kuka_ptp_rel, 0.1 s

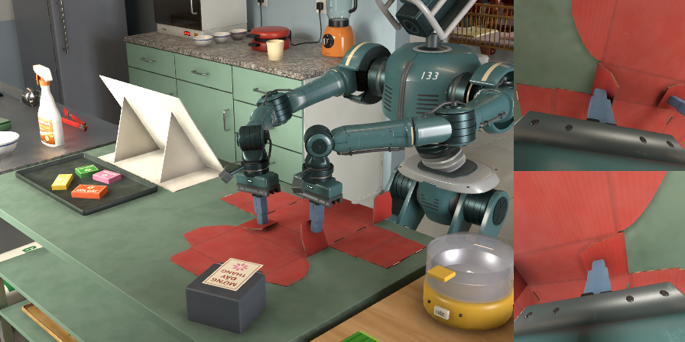R joints 77 15 -74 57 -101 89 -140, 588 -85 22, 0 13 -99, 1 -99 -13, 0. L joints 93 16 -98 59 -82 84 -136, 585 98 60, 0 -3 -100, 1 -100 3, 0. Torso joints 360. Base. Camera 1679 1147 777, -62 -70 -36, -74 67 -3

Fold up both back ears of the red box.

L: PTP_REL {A1 -1.21, A2 -0.76, A3 0.27, A4 -0.57, A5 -0.13, A6 -1.66, A7 0.22}
